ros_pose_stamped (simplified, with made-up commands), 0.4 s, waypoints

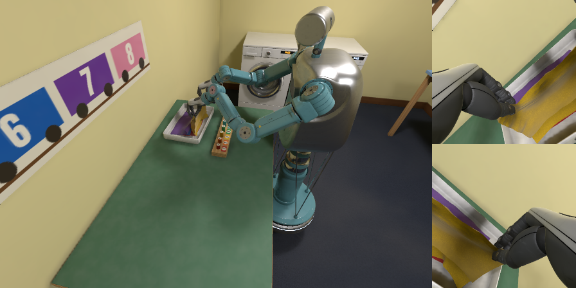R 638 -132 135, 17 0 -99, 99 -2 17, 0, tips 15 35 125, 21 49 125, 4 51 125. L 635 63 137, 17 0 -98, -98 2 -17, 0, tips 15 -39 125, 23 -50 126, 5 -49 126. Base. Camera 285 1032 818, 17 -73 -66, -97 -23 1
right_pose: {position: {x: 0.6378, y: -0.1316, z: 0.1349}, orientation: {x: 0.711, y: 0.698, z: 0.059, w: 0.061}}
right_gripper: {position: 0.0000}
right_thumb: {thumb_x: 0.0149, thumb_y: 0.0353, thumb_z: 0.1247}
right_index: {index_x: 0.0212, index_y: 0.0488, index_z: 0.1251}
right_middle: {middle_x: 0.0037, middle_y: 0.0506, middle_z: 0.1248}
left_pose: {position: {x: 0.6353, y: 0.0628, z: 0.1367}, orientation: {x: -0.698, y: 0.710, z: -0.062, w: 0.061}}
left_gripper: {position: 0.0000}
left_thumb: {thumb_x: 0.0149, thumb_y: -0.0391, thumb_z: 0.1253}
left_index: {index_x: 0.0231, index_y: -0.0499, index_z: 0.1256}
left_middle: {middle_x: 0.0048, middle_y: -0.0494, middle_z: 0.1257}
base: {forward: 0.0000, left: 0.0000, turn_left: 0.000}

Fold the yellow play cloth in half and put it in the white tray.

right_pose: {position: {x: 0.6387, y: -0.1320, z: 0.1338}, orientation: {x: 0.711, y: 0.698, z: 0.060, w: 0.062}}
right_thumb: {thumb_x: 0.0159, thumb_y: 0.0507, thumb_z: 0.1197}
right_index: {index_x: 0.0199, index_y: 0.0406, index_z: 0.1215}
right_middle: {middle_x: 0.0041, middle_y: 0.0466, middle_z: 0.1228}
left_pose: {position: {x: 0.6366, y: 0.0623, z: 0.1358}, orientation: {x: -0.698, y: 0.710, z: -0.063, w: 0.062}}
left_thumb: {thumb_x: 0.0167, thumb_y: -0.0569, thumb_z: 0.1189}
left_index: {index_x: 0.0202, index_y: -0.0387, index_z: 0.1204}
left_middle: {middle_x: 0.0049, middle_y: -0.0446, middle_z: 0.1234}
base: {forward: -0.0001, left: 0.0002, turn_left: 0.000}
